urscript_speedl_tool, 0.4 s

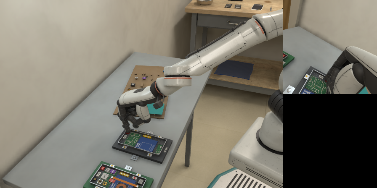R -84 661 727, -19 98 -7, -90 -14 42, 0, tips 30 62 114, 24 68 177, 9 62 106, -14 57 94, -31 55 85. Base. Camera 706, -3 57 82, 100 5 0

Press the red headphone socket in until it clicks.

speedl(in_tool([-0.018, -0.002, 0.031, 0.00, 0.00, 0.00]), a=5)
rq_move(255)
set_thumb([0.000, 0.000, 0.000])
set_index([0.001, -0.005, -0.001])
set_middle([0.000, 0.000, 0.000])
set_ring([0.000, 0.000, 0.000])
set_little([0.000, 0.000, 0.000])
set_base([0.000, 0.000, 0.000])
